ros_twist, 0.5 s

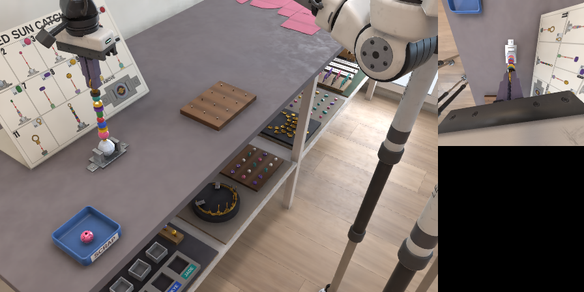R 824 -4 217, 0 0 -100, 97 -23 0, 4. Camera 448 711 696, 10 -75 -65, -99 -16 3

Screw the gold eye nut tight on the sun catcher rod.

twist: {linear: {x: 0.000, y: 0.000, z: 0.000}, angular: {x: 0.00, y: 0.00, z: 0.00}}
gripper: {position: 0.030}
